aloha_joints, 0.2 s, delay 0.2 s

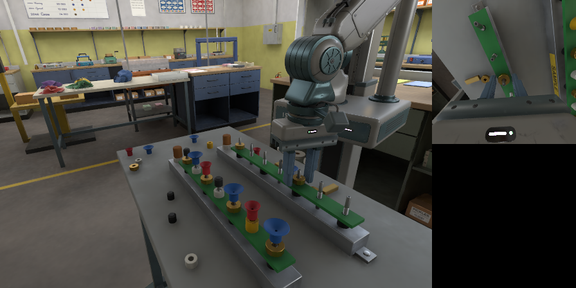R joints -63 50 -53 109 53 49 98, 504 195 70, 0 -1 -100, 89 -45 1, 35. Torso joints 531. Base. Camera 887 412 326, -58 -72 -40, -77 64 -4
[-1.093, 0.875, -0.920, 1.906, 0.927, 0.857, 1.717, 0.31, 0.531, 0.000, 0.000, 0.000]

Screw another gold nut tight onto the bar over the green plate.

[-1.036, 0.835, -0.837, 1.904, 0.843, 0.810, 1.391, 0.36, 0.531, 0.000, 0.000, 0.001]
